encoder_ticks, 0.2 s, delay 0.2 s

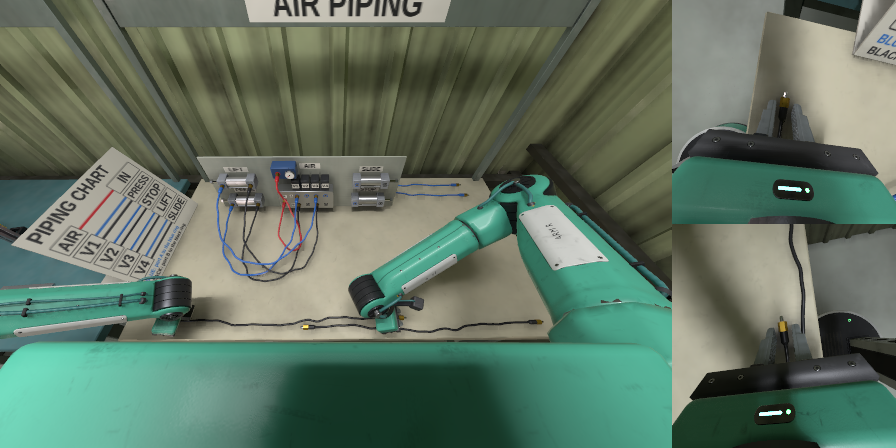R joints 74 21 -125 124 -116 95 23, 300 -174 17, 0 -50 -86, -100 -2 1, 24. L joints 65 77 -118 130 36 -85 162, 291 465 17, -2 50 -87, 100 2 -1, 24. Torso joints 767. Base. Head 0 53. Camera 128 2 690, 60 0 -80, 0 -100 0
2885,2292,622,3463,728,3132,2305,24,2791,2921,701,3523,2463,1079,3896,24,767,0,0,2048,2049,2652

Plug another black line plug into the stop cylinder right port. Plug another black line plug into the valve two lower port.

2885,2289,622,3463,725,3135,2310,0,2792,2921,702,3522,2465,1079,3895,0,767,0,0,2048,2050,2652
